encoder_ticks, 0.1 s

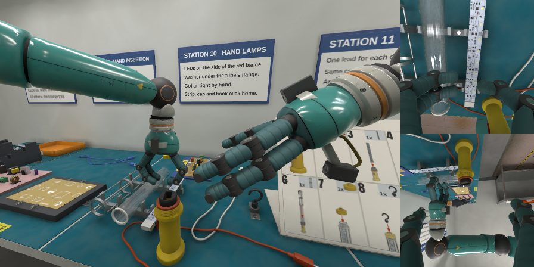R joints 52 67 -43 130 82 -37 -95, 399 -37 209, 26 83 -50, -95 30 0, 126, tips 0 -75 145, 12 74 147, -12 74 147. L joints 91 35 -81 69 -92 81 -51, 554 97 73, 1 4 -100, -23 -97 -4, 26, tips 0 22 130, 12 -21 131, -12 -20 131. Torso joints 476. Base. Camera 201 -1 283, 98 -1 -20, -1 -100 0
2636,2806,1553,3532,2981,1625,965,126,0,-75,145,12,74,147,-12,74,147,3079,2446,1130,2833,1003,2972,1472,26,0,22,130,12,-21,131,-12,-20,131,476,0,0,2048

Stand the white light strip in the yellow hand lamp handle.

2637,2806,1554,3533,2981,1624,965,126,0,-75,145,12,74,147,-12,74,147,3057,2418,1119,2812,986,2946,1470,26,0,22,130,12,-21,130,-12,-20,131,476,0,0,2048
